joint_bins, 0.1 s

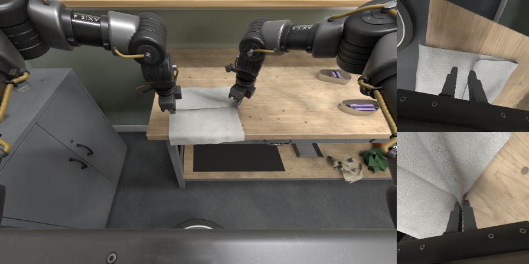R joints 101 14 -117 76 -67 13 -76, 622 -166 181, 7 0 -100, 76 -65 5, 4. L joints 106 14 -109 102 -70 -3 92, 557 99 229, 26 -2 -97, 96 8 25, 22. Torso joints 736. Base. Head 0 54. Camera 123 0 675, 58 0 -81, 0 -100 0

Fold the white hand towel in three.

128 128 128 128 128 128 128 61 128 128 128 128 128 128 128 50 128 128 128 128 128 128
